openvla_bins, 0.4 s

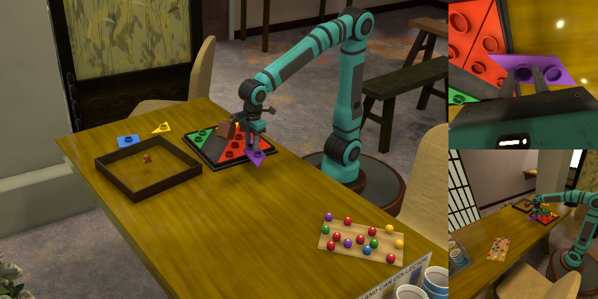R 106 -17 1883, 1 86 51, 59 41 -69, 34. Base. Camera 1041, 0 -86 -51

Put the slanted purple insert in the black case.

66 110 157 128 118 122 61 128 128 128
